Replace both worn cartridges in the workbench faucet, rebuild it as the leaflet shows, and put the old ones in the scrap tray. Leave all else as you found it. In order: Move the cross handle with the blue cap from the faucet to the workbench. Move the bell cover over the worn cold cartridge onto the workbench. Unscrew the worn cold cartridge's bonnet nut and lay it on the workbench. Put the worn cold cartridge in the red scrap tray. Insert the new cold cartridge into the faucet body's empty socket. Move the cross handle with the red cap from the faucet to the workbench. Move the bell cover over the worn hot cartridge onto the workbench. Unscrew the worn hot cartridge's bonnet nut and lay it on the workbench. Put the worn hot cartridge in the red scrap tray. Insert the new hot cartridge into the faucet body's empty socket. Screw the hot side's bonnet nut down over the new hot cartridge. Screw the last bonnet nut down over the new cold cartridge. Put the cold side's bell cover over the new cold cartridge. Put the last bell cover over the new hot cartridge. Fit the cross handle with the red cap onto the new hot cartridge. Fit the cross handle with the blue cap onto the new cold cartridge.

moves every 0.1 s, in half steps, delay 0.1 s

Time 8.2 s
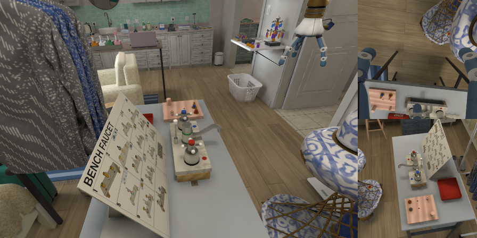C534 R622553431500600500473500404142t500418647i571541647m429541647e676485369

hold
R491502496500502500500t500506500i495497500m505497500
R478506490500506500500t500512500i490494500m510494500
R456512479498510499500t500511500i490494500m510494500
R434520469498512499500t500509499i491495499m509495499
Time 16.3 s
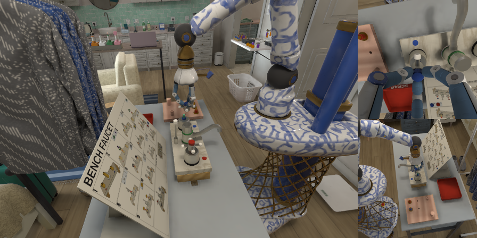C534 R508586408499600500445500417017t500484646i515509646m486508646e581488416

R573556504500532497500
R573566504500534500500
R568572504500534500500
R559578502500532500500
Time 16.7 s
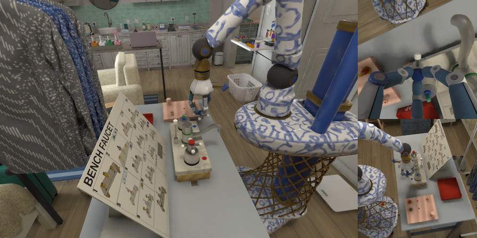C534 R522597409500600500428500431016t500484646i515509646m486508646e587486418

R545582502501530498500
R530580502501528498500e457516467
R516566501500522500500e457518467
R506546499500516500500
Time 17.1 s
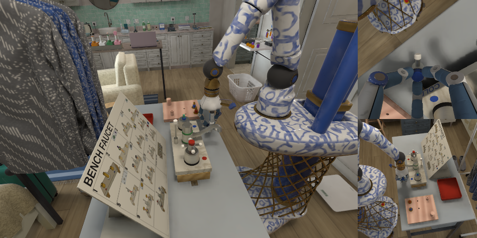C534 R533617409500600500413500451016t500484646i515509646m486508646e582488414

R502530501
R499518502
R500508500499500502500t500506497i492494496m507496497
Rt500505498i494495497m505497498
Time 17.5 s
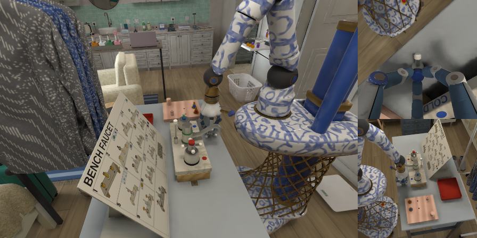C534 R533623410500600500410500456016t500484646i515509646m486508646e575491411

Rt500506497i493495496m506497497
Ri492494496m508496497
Rt500505497i493495496m506497497
R500500500t500502499i498498499m502499499
R500498500t500499500i501500500m499500500
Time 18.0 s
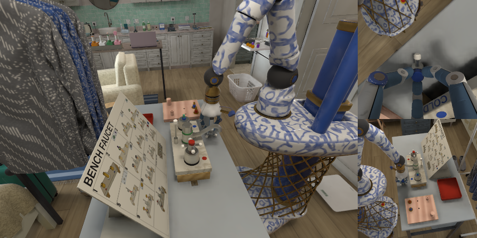C534 R533623410500600500410500456017t500484646i515508646m486508646e576491411

Rt500499500i501501500m498501500
Rt500498500i501501500m498501500
Rt500498500i502501500m498501500
R500498500t500498500i502501500m498501500
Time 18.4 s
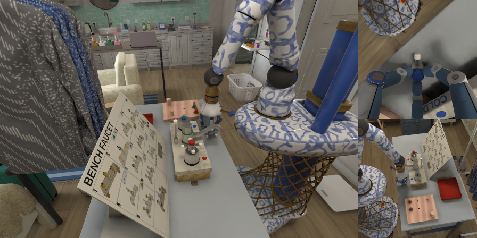C534 R533623409500600500410500456021t500482646i516509646m484509646e576491411

R500490500t500492500i507504500m493504500
R500478500500498500500t500487500i511507500m488507500
R497458500500492500500t500483500i515509500m484509500
R490440500500486500500t500487500
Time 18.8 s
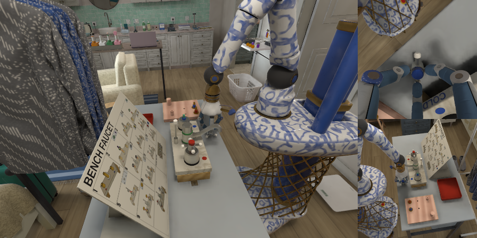C534 R533621409500600500411500455035t500474646i522513646m478512646e578490412

R477420498500482500500
R461410497501480498500
R441412498501480498500m499501500
R423426498500480500500
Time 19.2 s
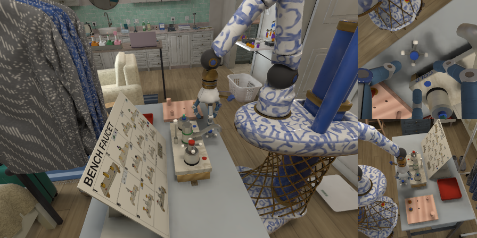C534 R528604409500600500417500444061t500461646i533519646m466519646e588486417

R410450496500478500500
R410478496500478500500
R427518496500480500500
R449548496499480502500
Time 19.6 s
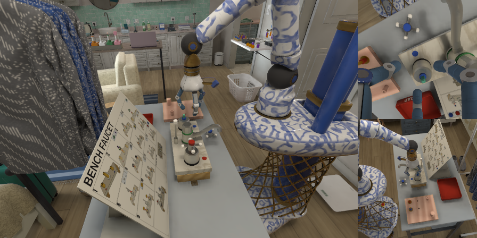C534 R510593408500600500427500432062t500461646i534520646m466520646e580488415

R474558499499484502500
R493554500499488502500
R502540501499492502500
R502526501t500502500i498499500m502499500
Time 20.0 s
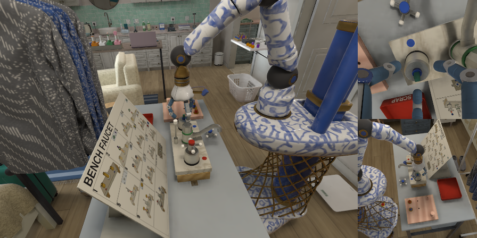C534 R503602408501600500435500424062t500461646i534520646m466520646e569494411

R500512500t500508500i493496500m506496500
R501506498t500502500i499499500m501499500
Rt500504499i494497499m505497499
R500500500t500502500i498499500m501500500
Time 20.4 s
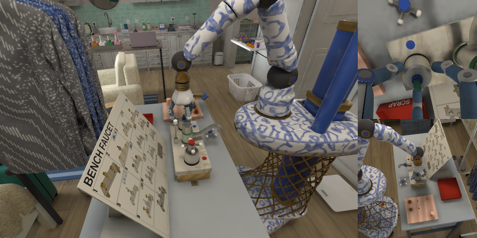C534 R503607408500600499437499422053t500466646i530517646m470517646e568495411

Rt500504501i496498501m503498501
Rt500503501i497498501m502499501
Rt500499500i497498500m503498501
Rt500502499i498499499m501500500
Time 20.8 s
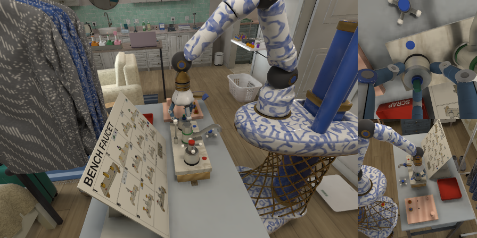C534 R503607408500600499437499422048t500468647i527516647m472516646e568495411

Rt500506499i495497498m504498499
Rt500510498i491494497m508495497
Rt500510497i488493496m510494496
Rm510494496
hold
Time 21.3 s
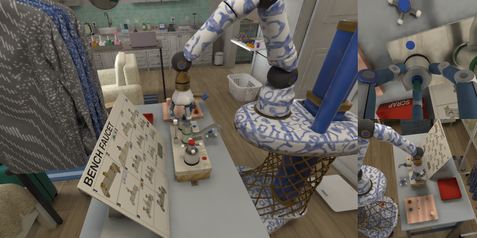C534 R504607408500600499437500422044t500470647i526515647m474515646e568495411

hold
R500488500
R500474500
R500456500501504498500
R500442500501508498500
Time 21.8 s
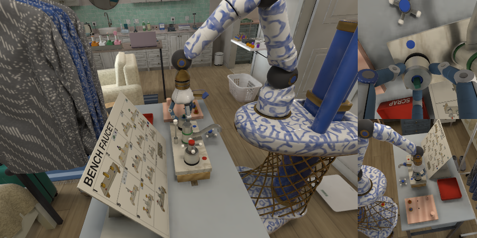C534 R504605408500600499437499422044t500470647i525515647m474515646e569494412

R500430500500510500500
R500428503500512500500
R508442510500516500500
R516466519500516500500
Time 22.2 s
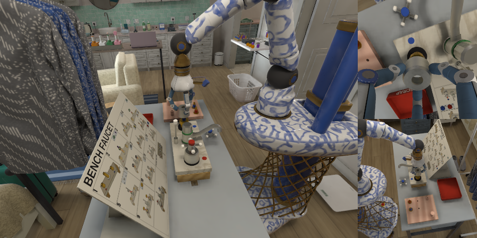C534 R504590408500600500431500427044t500470646i525515647m474515646e576490414

R536498535500516500500
R551526553501518498500
R556548559501518498500
R556562556500516500500
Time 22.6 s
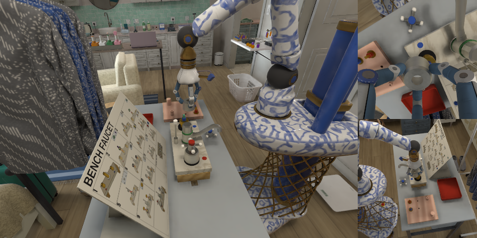C534 R511589416500600500422500437044t500470646i525515647m474515646e582487418

R551574553500516500500t500509497i490492496m509494497
R546582547501516498500e477508494
R533590533501516498500e457516485
R524590522502514501500
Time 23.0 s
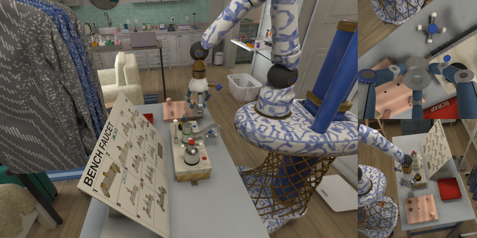C534 R522605427500600500415500447044t500470646i526515647m474515646e581488419

R514574515502512501500
R507554507500510500500
R502534501500506500500
R500518500
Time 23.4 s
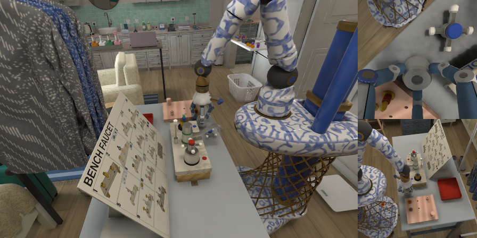C534 R525622431500600500410500455044t500470646i526515647m474515646e570493418

R500508500
hold
hold
Rt500505499i495497499m504497499
R501500498t500500501i500500501m501500500
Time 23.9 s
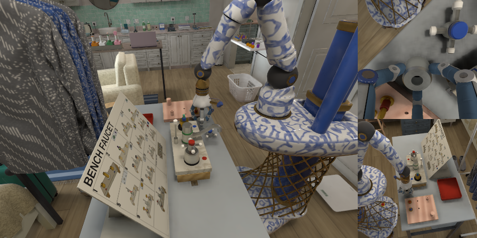C534 R525624431500600500410500456044t500470646i525515646m474515646e568494418

Rt500499500i501500500m499500500
R500502500t500499500i501500500m499501500
Rt500498499i502501499m498501499
R500498500t500497500i502501500m498501500
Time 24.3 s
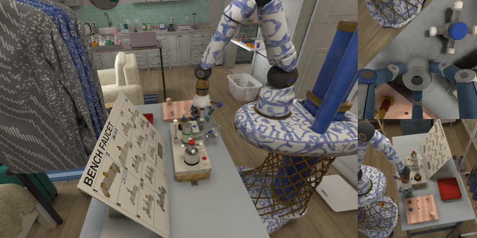C534 R525624431500600500410500456048t500468647i527516647m472516646e568494417

R500490500500502500500t500495500i505503500m496502500
R500480500500510500500
R500468500500532500500t500498500
R500458500500556500500i501500500
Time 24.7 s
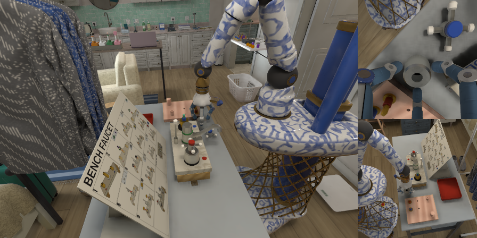C534 R525622431500600500409500459056t500463647i531518647m469518646e570493417

R498454499500570500500
R495452497500576500500
R493454493501580498500
R491454489501584498500
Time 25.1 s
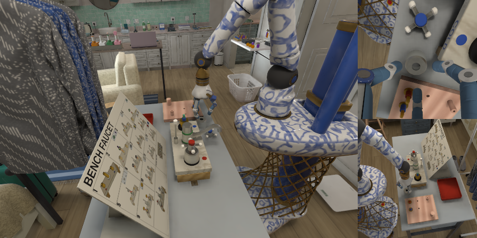C534 R525611430500600500401500515058t500463647i532518647m468518646e578489416

R486456485500588500500e523494484
R483460483500592500500
R479462478501594498500
R477466477501596498500
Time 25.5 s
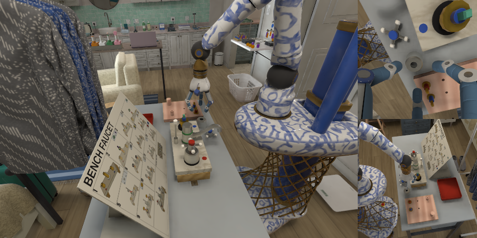C534 R521602427500600500433500574058t500463647i532518647m468518646e583488413

R474470474500596500500
R471474472500596500500
R469480468500596500500e489516453
R467486467500596500500
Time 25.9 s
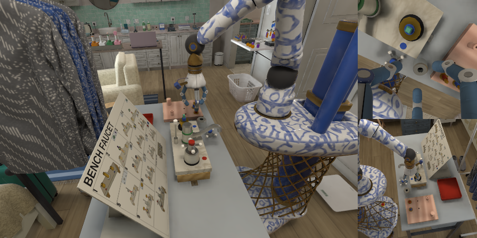C534 R516596422500600500490500599058t500463647i532518647m468518646e583489408

R465492466500594500500
R467500467500592500500
R468510465500588500500
R470520469500584500500
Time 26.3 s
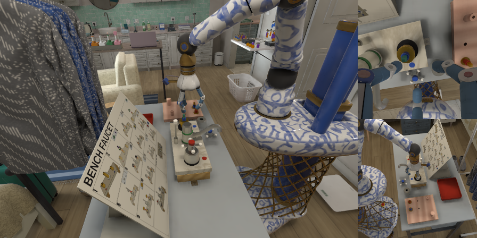C534 R508594413500600500564500577058t500463647i532518647m468518646e579494396

R476532476500580500500
R484540484502574501500
R491542491502566501500
R497538498500554500500
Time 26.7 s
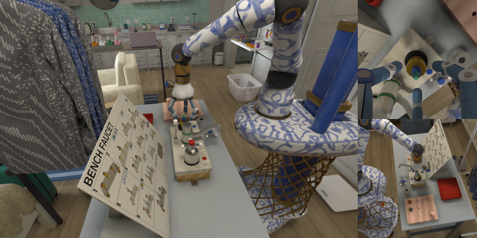C534 R504602408500600500596500528058t500463647i532518647m468518646e573503385

R499530502500530500500
R500520500t500503500i497499500m502499501
R501512498t500509500i492496500m506496501
Rt500512500i489494500m510494500
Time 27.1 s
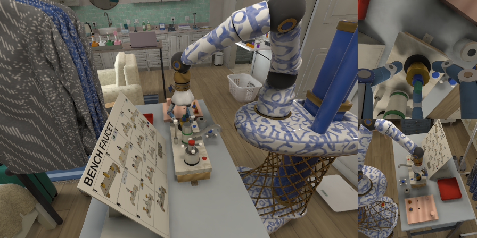C534 R503607408500600500600500509057t500463647i532518647m468518646e570507381

Rt500508500i493496500m508496500
Rt500508497i489494496m511494496
R500500500t500517492i478487488m522487488
Rt500525487i469482480m531483480
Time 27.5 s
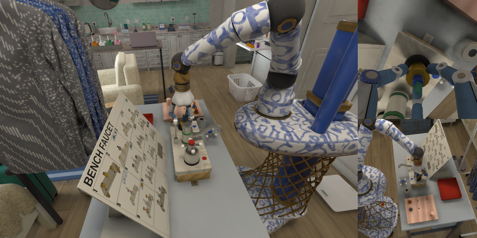C534 R503608408500600500600500509038t500474647i523513647m476513647e570508380

Ri468482479m531483480
Rt500525487i467482478m532482479
Rt500525487m533482478
Rt500526486i466482477m534481477
Ri465482476
Rm535481476
Rt500527485i464482475m536480475
R503496500
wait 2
R500496500500482500500t500526486i464483476m535481476
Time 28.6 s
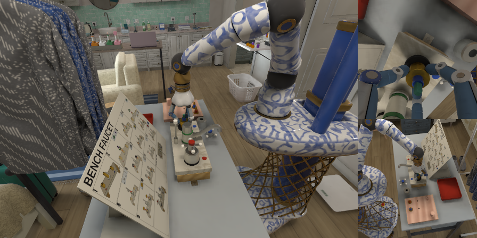C534 R503608408500600500600500509033t500476645i522511646m478512645e570508380

R500496500500458500500i465483476m534481477e502490511
R503496500497428500500
R503496500497406500500t500525487i466484477m534482477
R503496500500394500500
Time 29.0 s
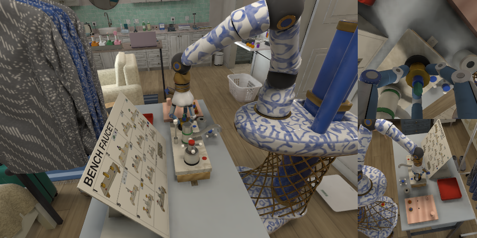C534 R503608408500600500592500539033t500476645i522512646m477512645e569505383

R503494500500390500500t500525487i466484478m533483478
R502494501497392500500
R502496501497392500500e499482533
R502496501499392502500
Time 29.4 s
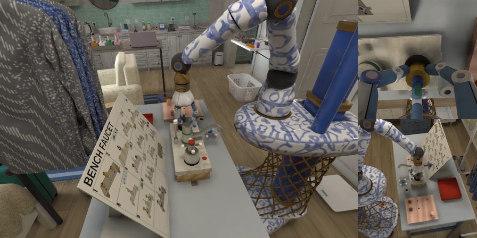C534 R503608407500600500535500594033t500476645i522512646m477512645e569501392

R502494501500392500500
R500494503500394500500
R499496502499394502500
R499494502497392500500
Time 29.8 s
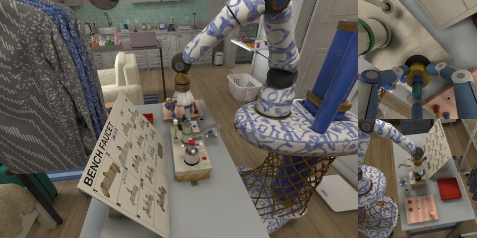C534 R504608407500600500465500594033t500476645i522512646m477512645e569498399

R499494502498392499500
R499494502500394500500
R499494502499392502500
R499494502499392502500e500496522
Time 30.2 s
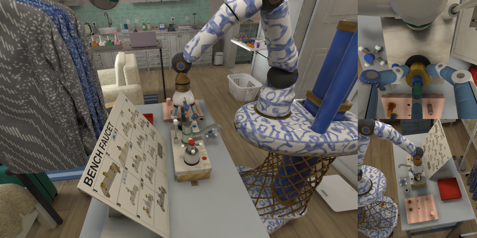C534 R504608407500600500408500539034t500476645i522512646m477512645e568496406

R497494500500392500500
R497494500500392500500
R497494500498394499500
R497494500498394499500
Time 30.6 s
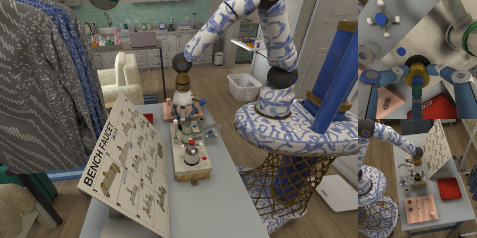C534 R504608408500600500414500449034t500476645i522512646m477512645e568495410

R498494499499392502500
R498494499499392502500
R497494498500394500500
R497494498500392500500
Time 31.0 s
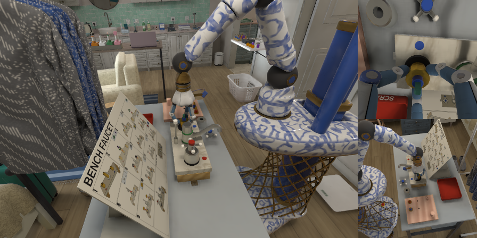C534 R504608408500600500468500405034t500476645i522512646m477512645e567494416

R498494499500392500500t500524487i466484478m533484478
R500494497500392500500e500498514
R500494497497394500500
R500494497497392500500
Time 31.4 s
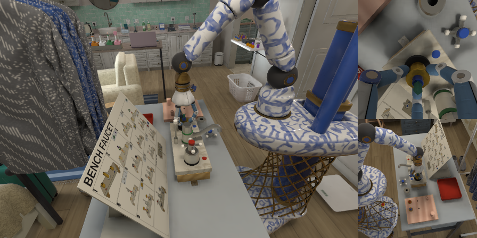C534 R504608408500600501556500417034t500476645i522512646m478512645e566494420

R500494497500392500500
R500494497500392500500
R501494498500396500500
R503496500500412500500e495504543
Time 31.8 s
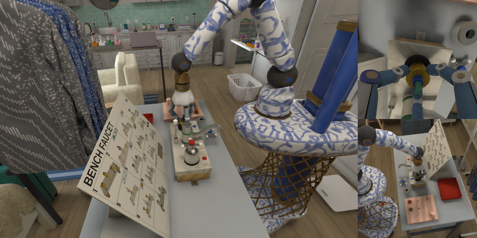C534 R503608408500600500597500474034t500476645i522513646m478513645e565494425

R504496498498428499500
R504496498498436499500
R501494498499454502500
R500494500499480502500t500525487i465483477m533482478
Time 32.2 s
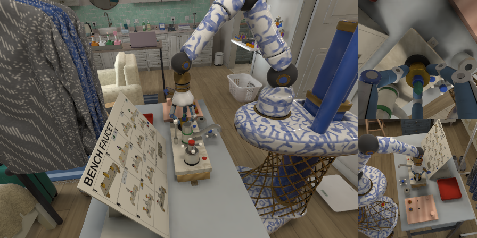C534 R503608408501600501590499543033t500476645i522513646m478513645e562498439

hold
hold
R500500500500500500500
hold
